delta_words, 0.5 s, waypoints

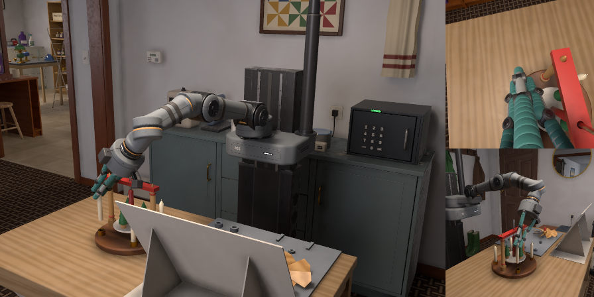R -370 512 1294, -58 75 32, 8 -34 94, 16. Base. Camera 675, 0 27 96, 100 -2 0

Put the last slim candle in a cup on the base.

R left 1 down 19 near 1 tipaway 0 close 10 B500500500
